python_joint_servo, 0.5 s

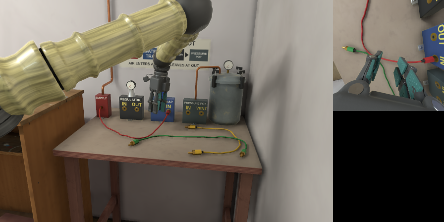R joints 119 38 45 88 -58 -66 -38, 826 -261 120, -4 10 -99, 95 -31 -7, 42. Torso joints 642. Base. Camera -255 -746 487, 88 36 -31, 38 -93 2
arm.servo_j([2.077, 0.664, 0.793, 1.544, -1.021, -1.148, -0.667])
arm.gripper.move(0.042)
torso.move(0.642)
base.move(0.000, 0.000, 0.000)

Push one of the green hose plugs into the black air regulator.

arm.servo_j([2.078, 0.752, 0.872, 1.738, -1.171, -1.217, -1.405])
